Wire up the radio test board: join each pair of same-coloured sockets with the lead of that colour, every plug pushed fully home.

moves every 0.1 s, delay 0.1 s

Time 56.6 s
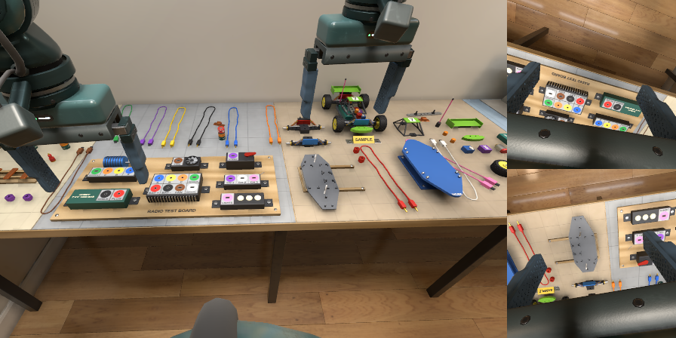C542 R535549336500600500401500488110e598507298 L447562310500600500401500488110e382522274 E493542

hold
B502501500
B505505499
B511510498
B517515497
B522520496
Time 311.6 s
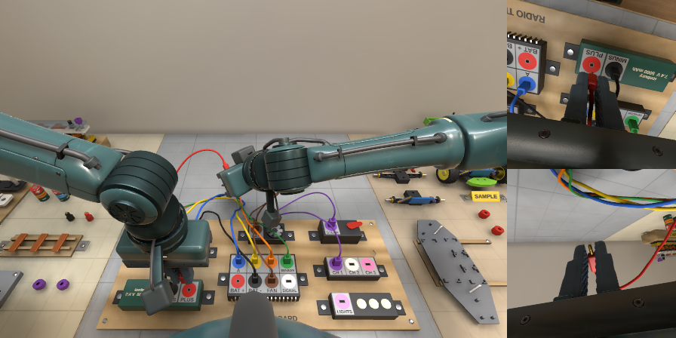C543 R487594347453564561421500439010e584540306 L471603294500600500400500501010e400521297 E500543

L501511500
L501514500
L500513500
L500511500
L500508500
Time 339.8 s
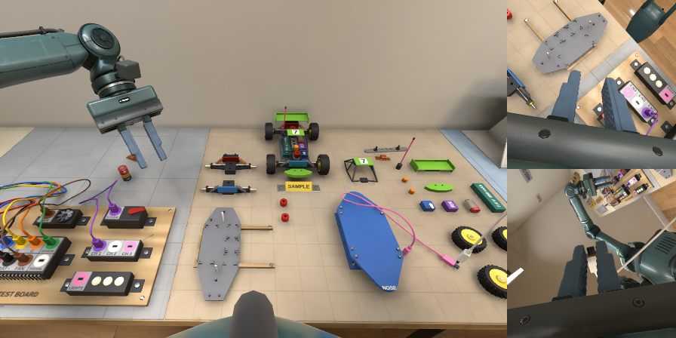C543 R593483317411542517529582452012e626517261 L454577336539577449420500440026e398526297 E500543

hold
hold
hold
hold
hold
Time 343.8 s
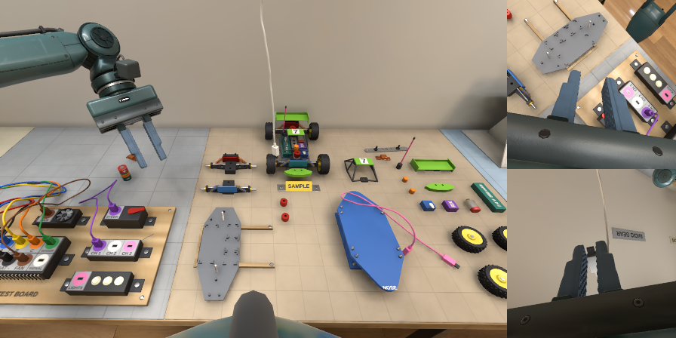C543 R513475352449561561427508432012e586481277 L454577336539577449420500440026e398526297 E500543

R484501506496505502500
R489501504497504501500
R494500502
hold
hold
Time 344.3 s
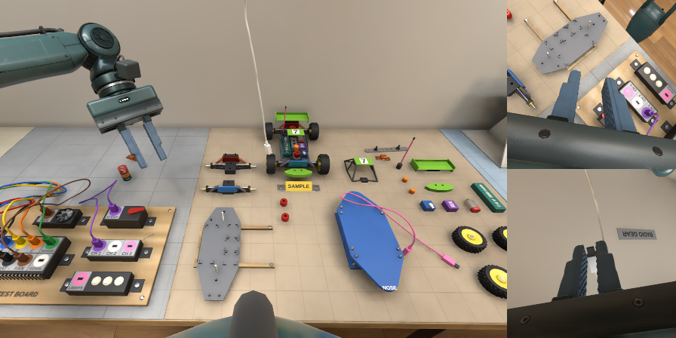C543 R504475355454564561420500440012e576479279 L454577336539577449420500440026e398526297 E500543

hold
hold
B500503500
B500506500
B501508500
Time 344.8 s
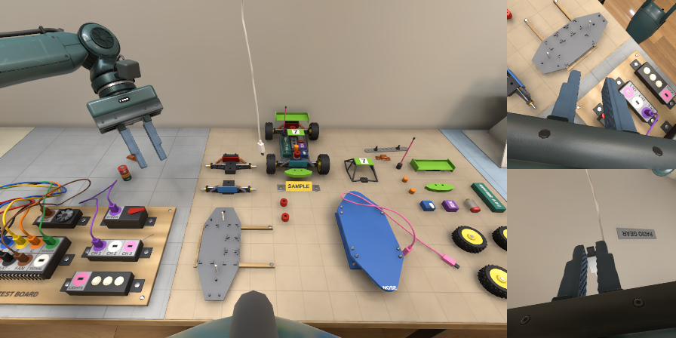C543 R504475355454564561420500440012e575479279 L454577336539577449420500440026e398526297 E500543

B501511500
B501514500
B502517500
B502519500
B502522500
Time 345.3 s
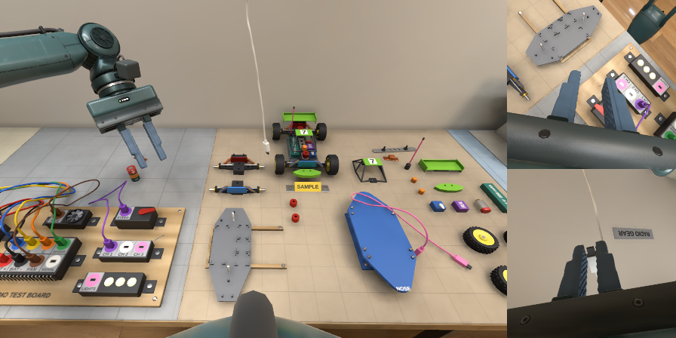C543 R504475355454564561420500440012e575479279 L454577336539577449420500440026e397526297 E500543

B502524501
B503527501
B503529500
B503530500
B503532500
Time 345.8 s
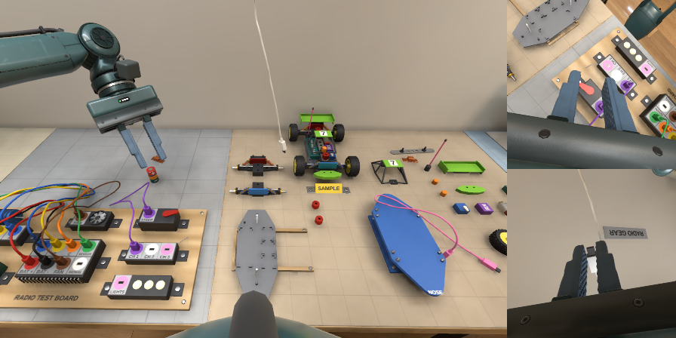C543 R504475355454564561420500440012e574479279 L454577336539577449420500440026e397526297 E500543

B503534500
B503535500
B503536501
B503537501
B503538500
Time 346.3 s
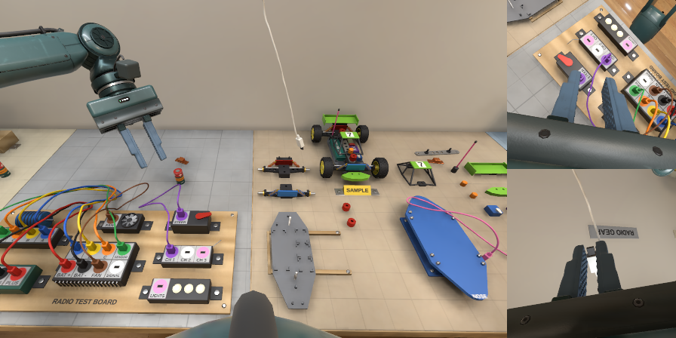C543 R504475355454564561420500440012e576479279 L454577336539577449420500440026e398526297 E500543

B504539500
B504539500
B504539500
B503539500
B503538501
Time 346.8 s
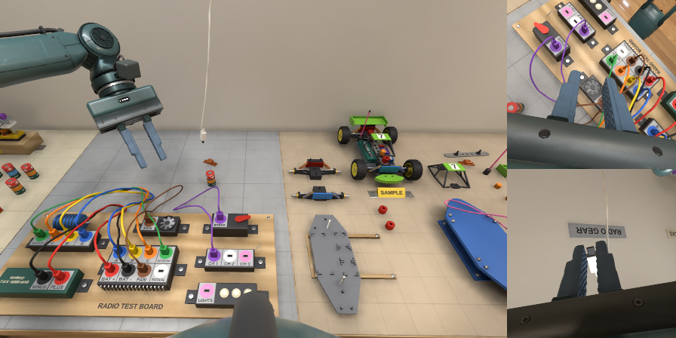C543 R504475355454564561420500440012e576479279 L454577336539577449420500440026e398526297 E500543

B503538501
B504537500
B504536500
B503535500
B503534501
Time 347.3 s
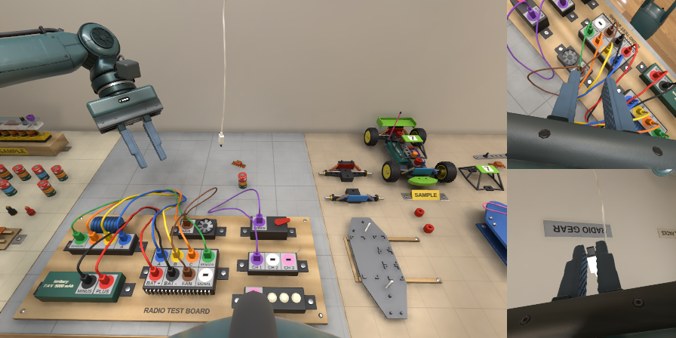C543 R504475355454564561420500440012e574479279 L454577336539577449420501440026e396526297 E500543

B503532500
B503530500
B502528500
B502526501
B502524500
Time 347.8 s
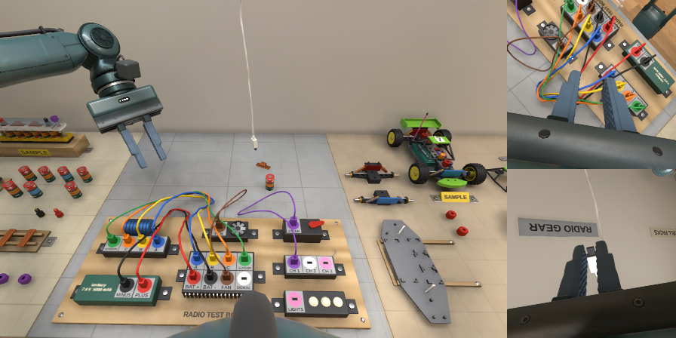C543 R504475355454564561420500440012e576479279 L454577336539577449420500440026e398526297 E500543

B502521500
B502519500
B502516500
B501514500
B501511500
